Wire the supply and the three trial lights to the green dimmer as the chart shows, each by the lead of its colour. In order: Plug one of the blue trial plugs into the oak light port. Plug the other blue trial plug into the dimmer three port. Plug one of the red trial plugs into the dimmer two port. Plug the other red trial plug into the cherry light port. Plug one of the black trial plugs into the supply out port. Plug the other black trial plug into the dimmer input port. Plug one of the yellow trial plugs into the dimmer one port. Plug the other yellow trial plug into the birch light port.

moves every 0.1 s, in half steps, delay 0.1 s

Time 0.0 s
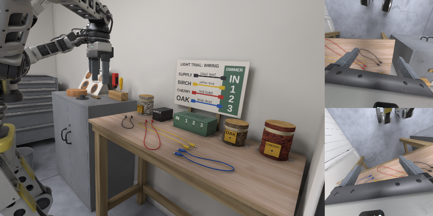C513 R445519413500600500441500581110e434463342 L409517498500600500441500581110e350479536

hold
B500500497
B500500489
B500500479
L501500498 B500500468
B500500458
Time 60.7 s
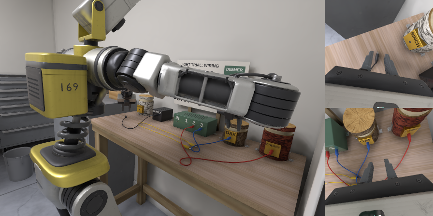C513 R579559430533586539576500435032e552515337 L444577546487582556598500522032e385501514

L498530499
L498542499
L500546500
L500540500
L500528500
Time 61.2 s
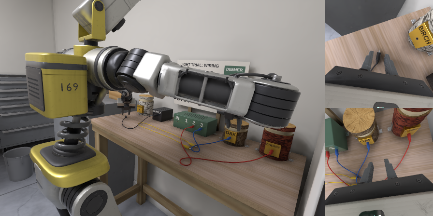C513 R579559430533586539576500435032e552515337 L443586546487582556598500522032e388506515

L500514500
hold
L500502500
L500502500500498500469
hold
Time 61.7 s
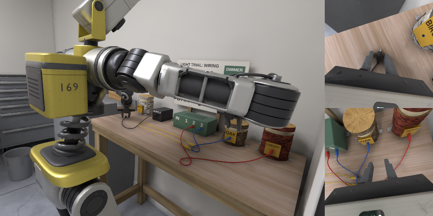C513 R579559430533586539576500435032e552515337 L443589546487582556597500523026e388507515

hold
hold
L497498500
L497486500
L502466501
L504446498500502500500e487470497
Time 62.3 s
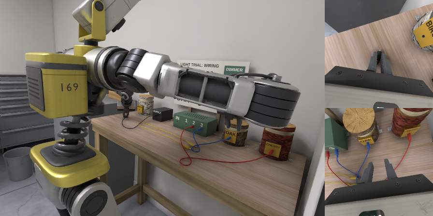C513 R579559430533586539576500435032e552515337 L443587546487582556597500523012e387505515

L509436495500504500500
L534444478500512500500
L560460459500522500500
L582476446500532500500
L594492437500536500500e562490507
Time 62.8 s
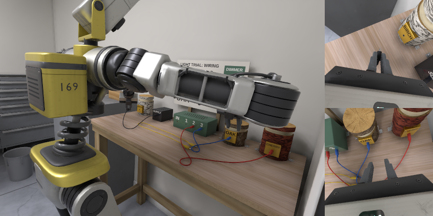C513 R579559430533586539576500435032e552515337 L453573540494582557599500511012e391500515

L596500434500536500500e574492505
L596500434500536500500e575496500
L596500434498538499500e573498496
L593500435498538499500
L593500435500536500500
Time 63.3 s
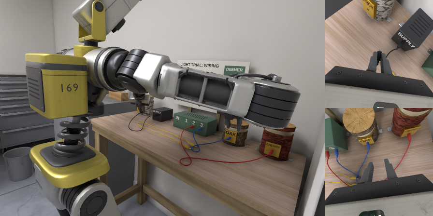C513 R579559430533586539576500435032e552515337 L479572522514582556597500476012e411498515

L595498433500536500500
L596498432498536499500e569502482
L595500436498536499500e568498478
L593506445500534500500e565502476
L591512459501532498500e560514475
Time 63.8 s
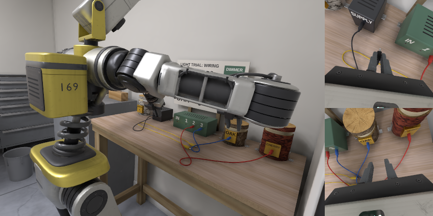C513 R579559430533586539576500435032e552515337 L504573504531582548584500445012e431500510

L578524484500522497500e546520479
L560532509498512499500
L539530519500506500500
L522522521
L507512514
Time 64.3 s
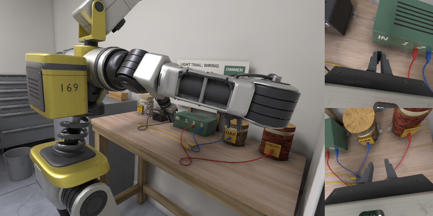C513 R579559430533586539576500435032e552515337 L521579503538582543575500433012e440505505

L502504504
hold
hold
L505498507499500502500
L511496512496500502500
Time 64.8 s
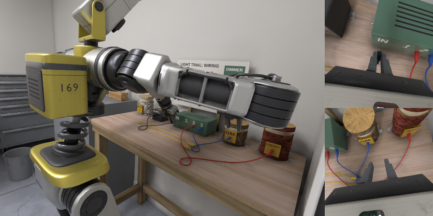C513 R579559430533586539576500435032e552515337 L522580505538582543575500433012e440505505

L513498513
L511500512500500500500
L509500510
L511498512
L513498516
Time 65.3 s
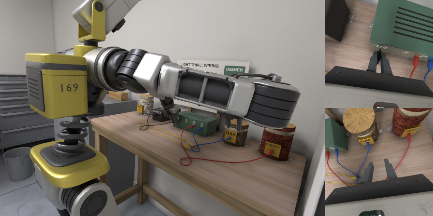C513 R579559430533586539576500435032e552515337 L525580507537583541575500433012e441506505

L516498518
L519498521
L519498524
L516498518
L514498517
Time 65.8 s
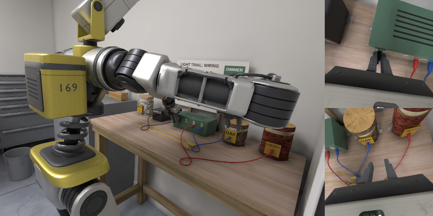C513 R579558429533586539576500435032e552515337 L526580508536584540575500433012e442507504

L508498509
L500498503
L500498500
hold
hold
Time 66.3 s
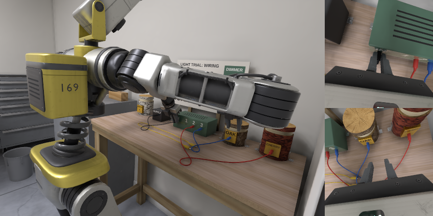C513 R579559430533586539576500435032e552515337 L526580508537583541575500433012e442507505

L502496501500500500520
hold
hold
L498502499
L497494497
L492478494
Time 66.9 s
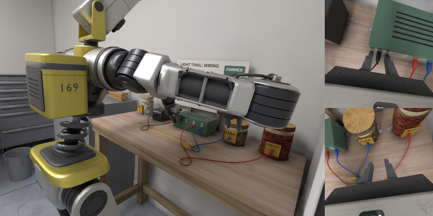C513 R579559430533586539576500435032e552515337 L526580508537583541575500433032e441506505

L493458484500506500500
L496444468500516500500e488458505
L505452450500532500500
L517478433500548500500
L526496425501560498500
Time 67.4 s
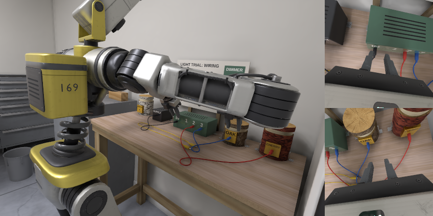C513 R579559430533586539576500435032e552515337 L526569500544583534562500421032e438499506

L530502423501564498500
L528502422500564500500
L527502421498566499500e511498493
L527502421498566499500
L526502422500564500500
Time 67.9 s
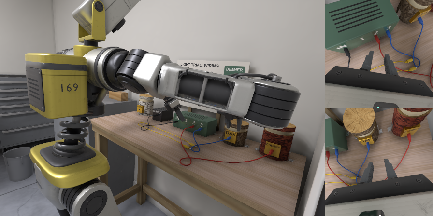C513 R579559430533586539576500435032e552515337 L533569479557582504506500400032e441499504

L524502421500564500500
L522502420498566499500
L521502421498566499500
L520502423500564497500
L516508430501558498500
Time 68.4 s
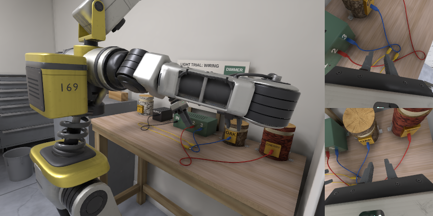C513 R579559430533586539576500435032e552515337 L540569457549582470449499414032e449508499

L513522443500550500500
L508530462500534500500
L504532483500516497500
L501524496
L500512500500500500500
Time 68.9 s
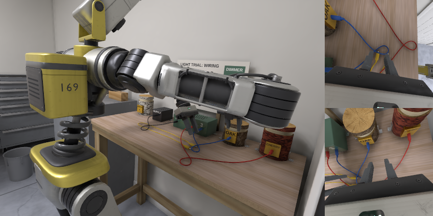C513 R579559430533586539576500435032e552515337 L542576446538582456424500435032e454517493

L500504500
hold
hold
hold
L500514500
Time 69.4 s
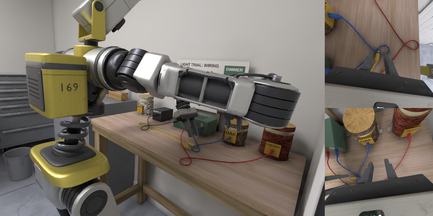C513 R579559430533586539576500435032e552515337 L542577446537582456424500435032e455517492

L498530499
L500542497
L501544498
L500538500
L500528500
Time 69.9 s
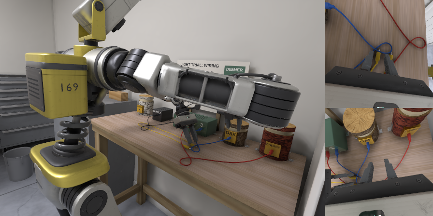C513 R579559430533586539576500435032e552515337 L542587446537582456424500435032e455523490

L500516500
hold
hold
L500500500500500500469
hold
hold
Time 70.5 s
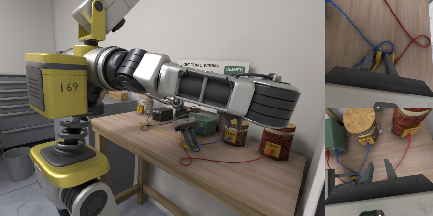C513 R579559430533586539576500435032e552515337 L542589446538582456424500435012e455524490

hold
hold
hold
L500484500
L499464502500498500500
L498444512500486500500
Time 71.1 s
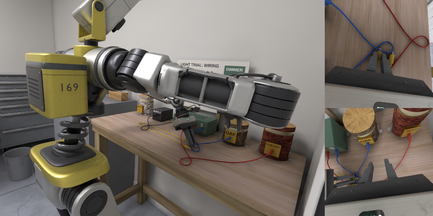C513 R579559430533586539576500435032e552515337 L542585446538582457425500434012e455522491

L495438522500472500500
L491456536500456500500
L486480548500442500500
L485492553500436500500
L483494551499436502500
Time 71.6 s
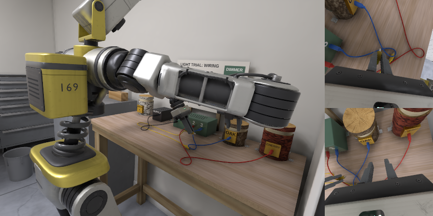C513 R579559430533586539576500435032e552515337 L539575456553582477459501409012e449507499

L482494553499434502500
L482494556500432500500
L481494554500432500500
L478494555500432500500e500496500
L477494556500432500500e501494498
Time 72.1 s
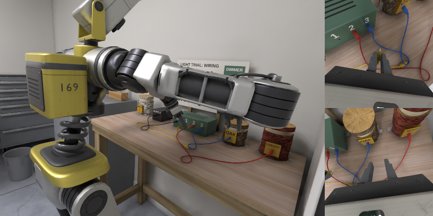C513 R579559430533586539576500435032e552515337 L534574471556582511520500402012e447501501

L478494555500432500500
L480498556500434500500
L483504558500438500500
L500520560500452500500
L517534558499468502500
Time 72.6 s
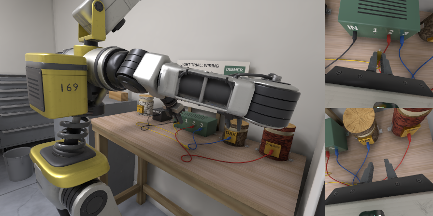C513 R579559430533586539576500435032e552515337 L530575486542582540569500428012e449504499

L523532545500484500500
L519524527
L511514512500500500500
L505504504
hold
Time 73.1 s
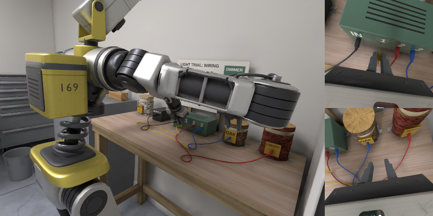C513 R579559430533586539576500435032e552515337 L534580493538582542575500433012e451509497

hold
L506498505499500502500
L511498512
L511498512499500502500e508494494
L509500510
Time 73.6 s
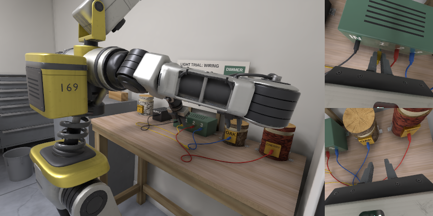C513 R579559430533586539576500435032e552515337 L536580495537583542575500433012e452508496

L509498510
L508500509
L509498510
L509498510
L509498510
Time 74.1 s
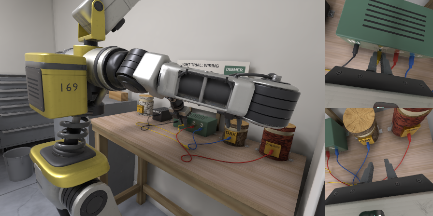C513 R579559430533586539576500435032e552515337 L537580497536584541575500433012e453509495

hold
hold
L513498513
L516498518
L519498521
L516498518
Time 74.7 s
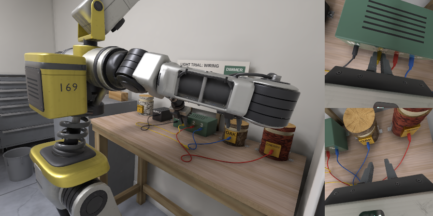C513 R579559430533586539576500435032e552515337 L538580498536584541575500434012e454509495

hold
L514498517
L508498509
L500498503
L500498500
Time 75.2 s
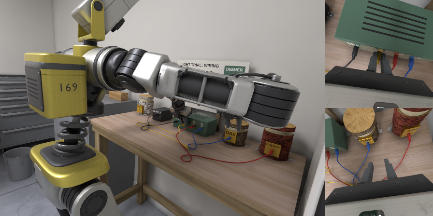C513 R579559430533586539576500435032e552515337 L538580498536584541575500434012e453509495

hold
hold
L500498500500500500520
hold
hold
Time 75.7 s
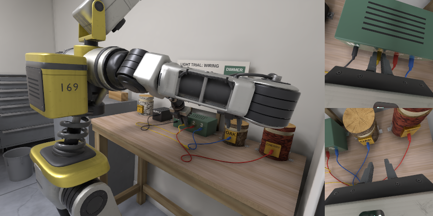C513 R579559430533586539576500435032e552515337 L538580498537583541575500433032e453509495

L500500500
L498492499
L495476493
L491458482500506500500
L487444469500516500500
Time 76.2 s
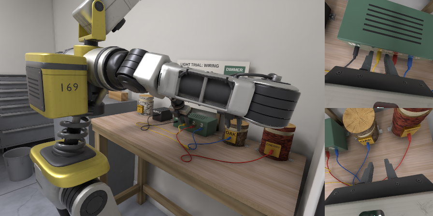C513 R579559430533586539576500435032e552515337 L537576497537583541574500433032e452506496

L492452454500530500500
L499478439500548500500
L504496430500560500500
L505502429500566500500e487490510
L503502427498566499500
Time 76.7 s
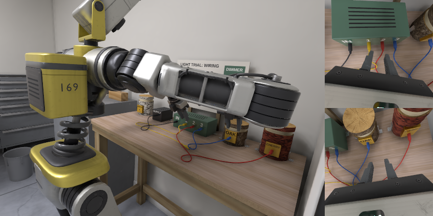C513 R579559430533586539576500435032e552515337 L536568482551583524542500409032e447500500

L502502426498564499500
L499502426498564499500
L499502426500564500500
L499502426500564500500
L499502426498566499500
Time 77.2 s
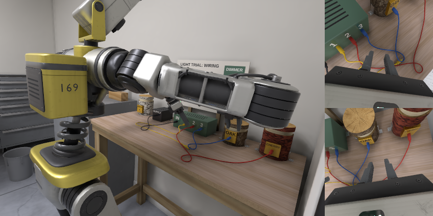C513 R579559430533586539576500435032e552515337 L537569461555583490483500402032e447502501

L496502429498566499500
L494502430500564497500
L494510435501558498500
L495522446500550500500
L497530463500534500500
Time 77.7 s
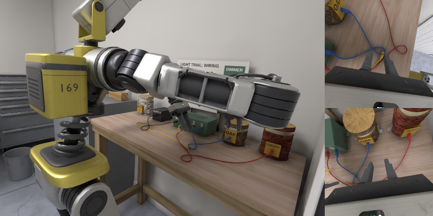C513 R579559430533586539576500435032e552515337 L536571443542582461432500427032e451511497

L497532485500516500500
L498526496
hold
hold
hold
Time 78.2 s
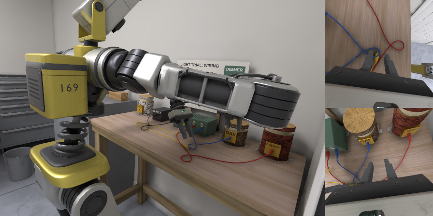C513 R579559430533586539576500435032e552515337 L535577439537582457424500435032e452515495

hold
hold
L500500503
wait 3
L501514498
L501528498500498500500
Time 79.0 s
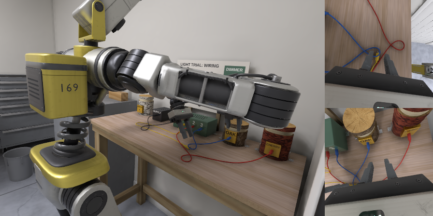C513 R579559430533586539576500435032e552515337 L535577440537582457424500435032e452516495

L500538497
L500540500
L500536500
L500526500
L498514499
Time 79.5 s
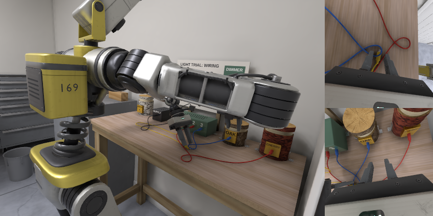C513 R579559430533586539576500435032e552515337 L535586440537582457425500434032e452521494

L500504500
hold
L500500500500498500468
hold
L499500502500500500500
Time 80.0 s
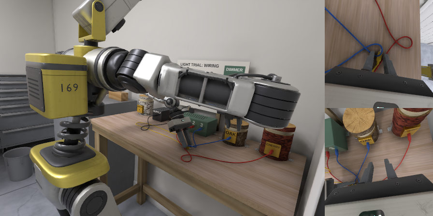C513 R579559430533586539576500435032e552515337 L535587439538582457425500434012e452521494

hold
hold
hold
hold
L498504499500500500521
hold
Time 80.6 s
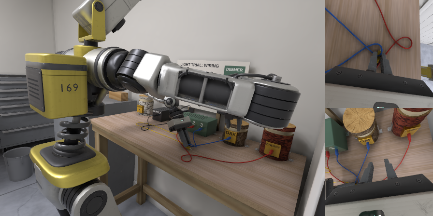C513 R579559430533586539576500435032e552515337 L535587440538582457425500434030e452522494

L500500500
hold
L500494500
L500484500
L500470500
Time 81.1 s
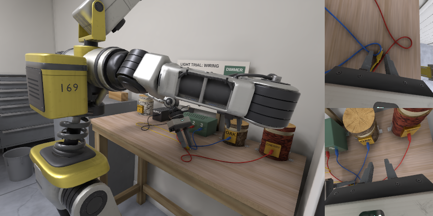C513 R579559430533586539576500435032e552515337 L535586440538582457425500434033e452521494

L500456500
L500452500e503464505
L500462500e502470504
L500476500
hold
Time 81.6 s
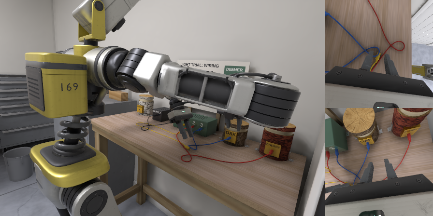C513 R579559430533586539576500435032e552515337 L535576439538582457425500434033e452514496

L502496501
hold
hold
hold
L500512497500506500500
L499524494500512500500
